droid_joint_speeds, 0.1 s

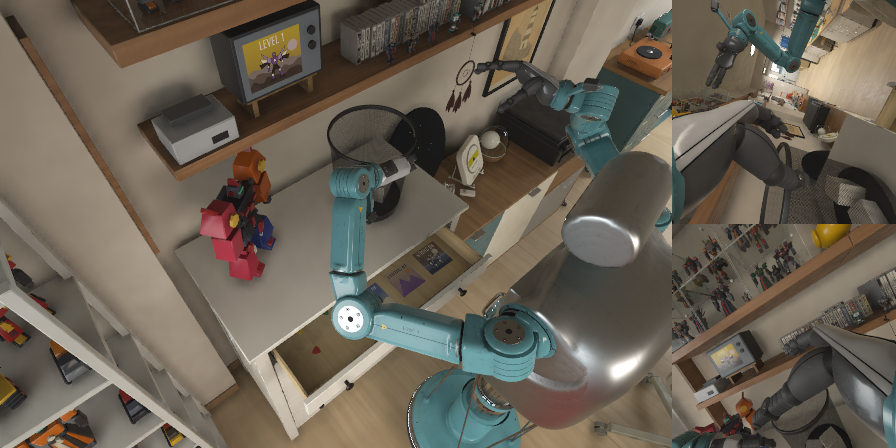R joints 86 39 -29 129 -129 80 -63, 415 -95 1621, 42 89 -17, 89 -37 25, 96, tips 15 -12 123, 21 106 124, 4 106 125. L joints 73 34 -34 92 -75 77 122, 492 103 1406, 41 -44 -80, 25 90 -36, 71, tips 15 -4 125, 21 -90 126, 4 -89 125. Torso joints 502. Camera -15 675 2181, 49 -37 -79, -62 -79 -1

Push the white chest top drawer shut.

[0.01, -0.01, -0.01, 0.00, -0.01, 0.00, 0.00, 0.00, 0.000, 0.000, 0.000, 0.000, 0.000, 0.000, 0.000, 0.000, 0.000, -1.16, 0.47, 0.57, 0.52, 0.70, -0.21, -0.62, 0.26, 0.000, 0.000, 0.000, 0.000, 0.000, 0.000, 0.000, 0.000, 0.000, 0.000]
